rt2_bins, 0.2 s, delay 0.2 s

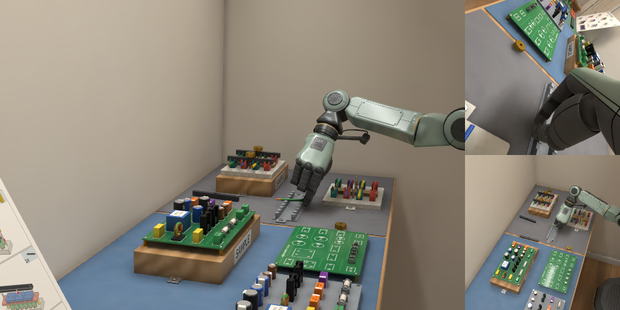R 679 -54 879, 24 -2 -97, 9 100 0, 0, tips 20 46 148, 23 66 151, 8 52 83, -13 48 74. Base. Camera 399 1483 1320, 30 -93 -21, -95 -31 2

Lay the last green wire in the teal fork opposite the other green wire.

0 127 128 134 128 128 103 254 128 128 128 128 128 128 128 128 126 128 129 127 128 128 128
